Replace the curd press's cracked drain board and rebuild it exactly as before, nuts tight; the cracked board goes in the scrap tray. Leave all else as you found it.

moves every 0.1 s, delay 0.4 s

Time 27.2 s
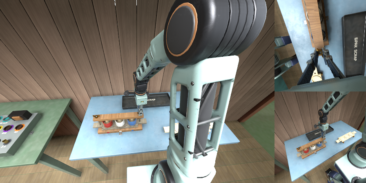C542 R505637354500600500476500597018e526506295

R500496502500474500500
R499495502500487500500
hold
hold
R500500500
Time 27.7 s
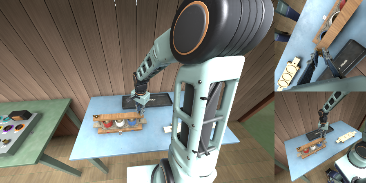C542 R505637354500600500417500555018e529506295

hold
hold
hold
R500500500500500500512
hold
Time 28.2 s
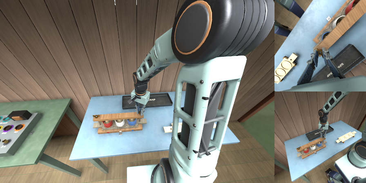C542 R505637354500600500411500546018e529506295

hold
hold
hold
R500496501
R500491501
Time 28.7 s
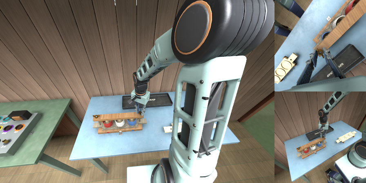C542 R505637354500600500411500546030e529506295

R503485500
R507482498500500500470
R512492496
R515506494
R511511496
R504508499500501500500
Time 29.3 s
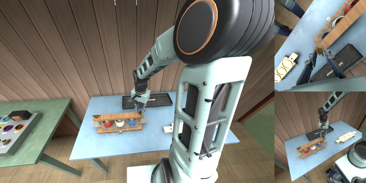C542 R506632354500600500411500546030e530505291

R502504502500508500500
R502502506500517500500
R501500510500527500500
R499500513500535500500
R495500515500542500500
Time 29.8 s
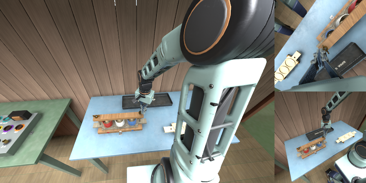C542 R511634352500600500412500547000e531505291

R491500514500546500500
R486500511500549500500
R483500507501550500500
R481500502501551500500
R481500496500550500500
